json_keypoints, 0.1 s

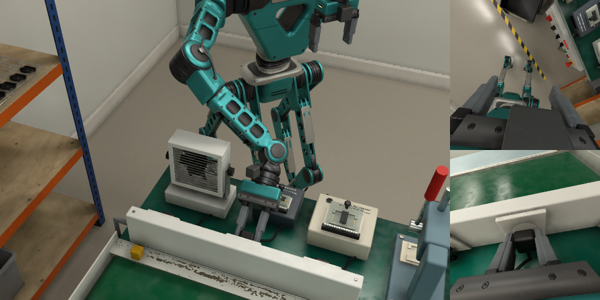R 629 -402 817, 60 -60 -53, -71 -70 -1, 36. L 345 -36 1094, 0 0 -100, 0 -100 0, 94. Camera 1281 -762 1741, -68 31 -66, 41 91 1
{"right": {"points": [557.0, -330.4, 880.4, 648.7, -382.8, 817.0, 609.2, -422.0, 816.7]}, "left": {"points": [345.1, -36.4, 1213.8, 345.2, -93.5, 1093.9, 345.0, 20.5, 1093.8]}}

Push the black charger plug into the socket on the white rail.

{"right": {"points": [557.2, -331.9, 879.2, 647.8, -384.8, 815.0, 609.4, -422.8, 814.9]}, "left": {"points": [345.1, -36.5, 1213.9, 345.3, -93.6, 1093.9, 345.0, 20.4, 1093.9]}}
